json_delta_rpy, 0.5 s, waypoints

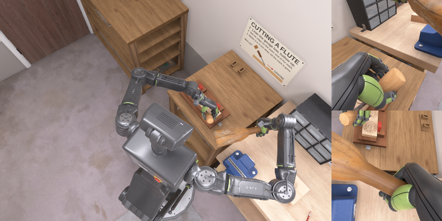R 428 -335 1074, -37 -17 -91, 65 65 -39, 0, tips 14 48 120, 21 44 123, 5 43 121, -13 47 122, -27 47 108. L 403 -64 980, -37 -31 -88, -60 80 -4, 32, tips 15 -23 124, 21 -71 125, 4 -69 125, -12 -65 121, -28 -67 109. Base. Camera -173 -203 2278, 33 26 -91, 59 -81 -2

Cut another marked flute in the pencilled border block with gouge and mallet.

{"right": {"position": {"x": 2.9, "y": 3.9, "z": 1.8}, "rotation": {"roll": 1.0, "pitch": 1.5, "yaw": -0.4}, "thumb": {"thumb_x": 10.8, "thumb_y": 34.2, "thumb_z": -21.8}, "index": {"index_x": -4.1, "index_y": -30.6, "index_z": -21.2}, "middle": {"middle_x": 0.6, "middle_y": -7.2, "middle_z": -4.0}, "little": {"little_x": 0.3, "little_y": -0.7, "little_z": -0.2}}, "left": {"position": {"x": 3.5, "y": 2.6, "z": -0.9}, "rotation": {"roll": -0.2, "pitch": 0.3, "yaw": 0.1}, "grip": 0.18, "thumb": {"thumb_x": 4.9, "thumb_y": -37.0, "thumb_z": -14.1}, "index": {"index_x": -1.1, "index_y": 20.5, "index_z": -7.1}, "middle": {"middle_x": 0.4, "middle_y": 8.5, "middle_z": -2.5}, "ring": {"ring_x": 0.4, "ring_y": 4.2, "ring_z": -1.4}, "little": {"little_x": -0.1, "little_y": -0.7, "little_z": 0.0}}, "base": {"forward": 0.4, "left": 0.3, "turn_left": 0.0}}
